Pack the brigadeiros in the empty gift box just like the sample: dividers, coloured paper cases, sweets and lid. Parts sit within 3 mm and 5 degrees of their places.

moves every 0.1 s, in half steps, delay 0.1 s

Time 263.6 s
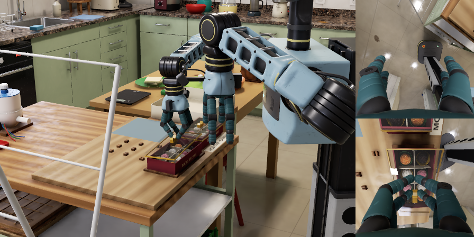C519 R501648639507600496589491456000t518493629i519507628m481512631r481489631e537581706 L524597516500600500494500600112t519566631i519434631m481434631r481566631e572569464

R502514501
R504512501
R507508504
R512504505
R512502505502500501500
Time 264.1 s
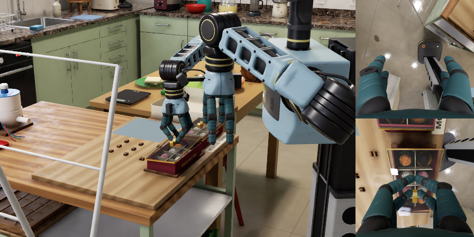C519 R501651639507600495589491456000t518493629i519507628m481512631r481489631e537582706 L524597516500600500494500600112t519566631i519434631m481434631r481566631e572569464

R510502503503500505500
R507502501505500509500
R507504498505500512500i500498499
R507504498505500512500
R506506499502500510500
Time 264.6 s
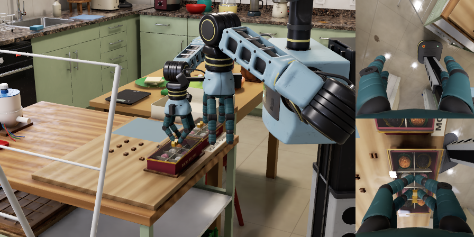C519 R503651640504600497590496456000t518493629i519507628m481512631r481489631e538582706 L524597516500600500494500600112t519566631i519434631m481434631r481566631e572569464

R504508501499500507500
R503510503495500506500
R503512503493500505500
Rt500499501i500502501m500494498r500506498
Rt500498500i500503501m500495498r500505498
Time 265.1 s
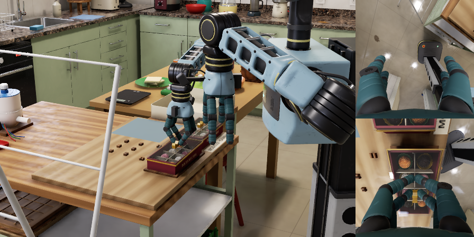C519 R503653640498600497590500456000t518493629i519507628m481512631r481489631e540583707 L524597516500600500494500600112t519566631i519434631m481434631r481566631e572569464

Rt500499500i500501500m500493497r500507497
Rt500502499i500497499m500490496r500510496
hold
hold
R502504501497500500500
R502508501496500502500i500498499
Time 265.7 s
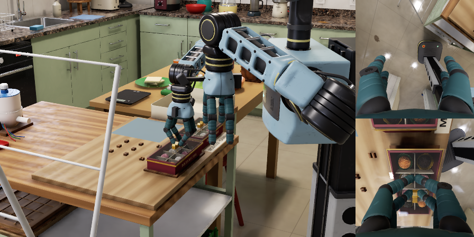C519 R503654640498600496590500456000t518493629i519507628m481512631r481489631e541583708 L524597516500600500494500600112t519566631i519434631m481434631r481566631e572569464

R503510503495500503500t500499501i500502501m500494498r500506498
R503510503t500499500i500501500m500493497
Rt500502499i500498499m500490496r500510496e504496501
hold
hold
